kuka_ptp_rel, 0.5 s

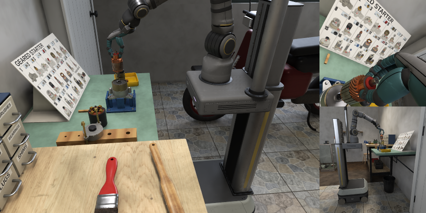R joints -27 3 -20 114 -34 38 59, 495 1 1066, 0 0 -100, 87 -50 0, 21, tips 13 23 104, 20 57 106, 5 56 105. Torso joints 578. Base. Camera 406 919 1379, -8 -84 -53, -100 10 0

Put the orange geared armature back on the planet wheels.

PTP_REL {A1 -0.12, A2 1.58, A3 -0.05, A4 2.61, A5 -3.13, A6 -3.75, A7 4.46}
GRIP(5.9)
